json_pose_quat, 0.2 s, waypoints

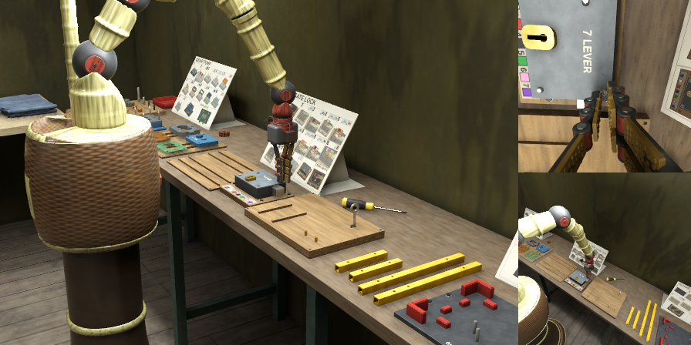R 599 -26 71, 0 0 -100, 94 34 0, 7. Base. Camera -19 -1983 801, 25 91 -33, 96 -27 -1
{"arm": {"position": [0.599, -0.026, 0.071], "rotation": [0.000, -0.575, -0.818, 0.000], "gripper": 0.007}, "base": [0.000, 0.000, 0.000]}

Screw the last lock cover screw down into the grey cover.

{"arm": {"position": [0.594, -0.027, 0.070], "rotation": [0.000, -0.779, -0.627, 0.000], "gripper": 0.000}}
